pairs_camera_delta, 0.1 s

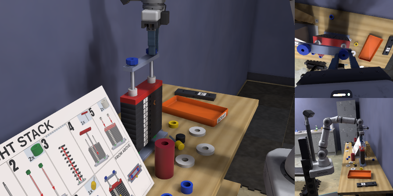R 19 -149 981, 1 92 40, 24 -39 89, 31. Camera 1378, 0 -92 -39

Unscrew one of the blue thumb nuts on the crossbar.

position x=+0 y=+1 z=-2 rotation rx=-0.1 ry=-20.7 rz=-8.7 grip=-31
